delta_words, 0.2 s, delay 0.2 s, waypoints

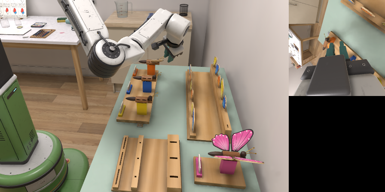R 107 482 1034, -9 83 56, 51 52 -69, 20. Base. Camera 638, -1 56 83, 100 2 0

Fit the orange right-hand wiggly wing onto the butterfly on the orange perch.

R right 35 down 5 tipnear 8 ccw 15 tipright 7 B500500500
